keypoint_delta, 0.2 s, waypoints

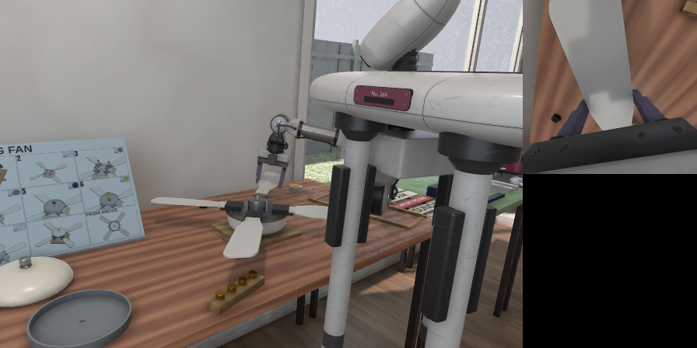R 44 395 1388, -14 99 3, 97 14 -21, 76. Base. Camera 490, 1 25 97, 100 -4 0

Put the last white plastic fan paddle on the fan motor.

R500506497510501501490499503 B500500500
